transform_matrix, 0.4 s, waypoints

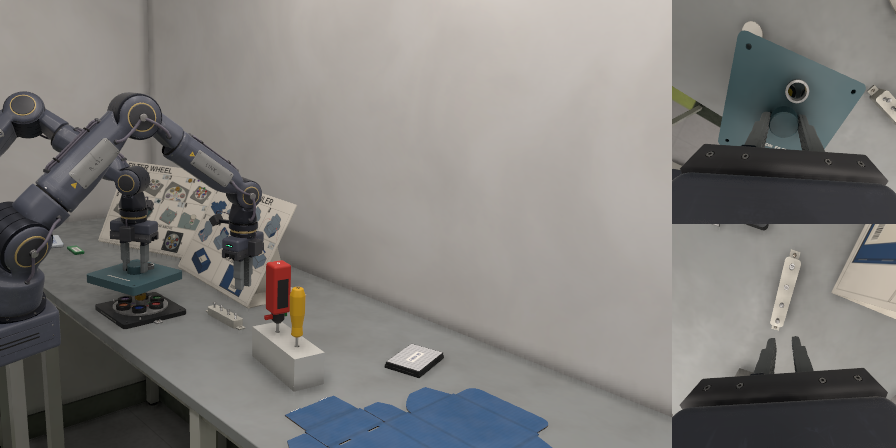R 529 -387 111, 0 0 -100, 99 10 0, 22. L 449 -94 112, 0 0 -100, 33 -94 0, 39. Base. Camera -678 -1422 651, 82 52 -24, 55 -84 4
right matrix: -0.102 0.995 0.001 0.529 0.995 0.102 0.003 -0.387 0.003 0.002 -1.000 0.111; gripper: 0.022
left matrix: 0.945 0.328 -0.002 0.449 0.328 -0.945 0.004 -0.094 -0.001 -0.004 -1.000 0.112; gripper: 0.039
base: 0.000 0.000 0.000

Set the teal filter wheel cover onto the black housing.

right matrix: -0.102 0.995 0.001 0.529 0.995 0.102 0.003 -0.387 0.002 0.002 -1.000 0.111
left matrix: 0.998 0.069 0.001 0.441 0.069 -0.998 0.003 -0.121 0.001 -0.003 -1.000 0.099; gripper: 0.029
